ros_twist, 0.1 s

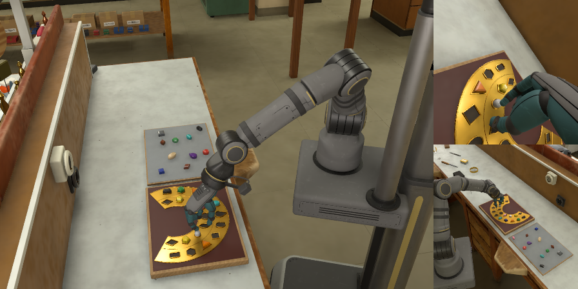R 384 381 41, -8 -6 -99, 79 60 -10, 12, tips 13 22 105, 13 56 105, 6 37 62. Base. Camera 155 1106 808, 20 -79 -57, -97 -23 -3

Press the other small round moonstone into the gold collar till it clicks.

twist: {linear: {x: -0.001, y: -0.001, z: -0.018}, angular: {x: 0.00, y: 0.00, z: 0.00}}
gripper: {position: 0.012}
thumb: {thumb_x: 0.000, thumb_y: 0.000, thumb_z: 0.000}
index: {index_x: 0.000, index_y: 0.000, index_z: 0.000}
middle: {middle_x: 0.000, middle_y: 0.000, middle_z: 0.000}
cmd_vel: {linear: {x: 0.000, y: 0.000}, angular: {z: 0.00}}
